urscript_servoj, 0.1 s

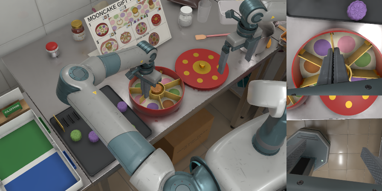R joints 109 59 -88 130 -71 97 -107, 440 -283 248, 0 0 -100, 0 -100 0, 128. L joints 102 18 -112 98 -81 70 9, 594 39 79, 0 0 -100, 92 38 0, 1. Torso joints 708. Camera -117 444 1159, 53 -29 -80, -49 -87 0
servoj([1.8958, 1.0272, -1.5326, 2.2682, -1.2378, 1.7013, -1.8748]) # right
rq_move(0) # right
servoj([1.7791, 0.3129, -1.9563, 1.7046, -1.4088, 1.2271, 0.1489]) # left
rq_move(252) # left
set_torso([0.708])

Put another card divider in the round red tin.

servoj([1.7678, 0.3121, -1.9626, 1.7044, -1.4208, 1.2182, 0.1526]) # left
rq_move(254) # left
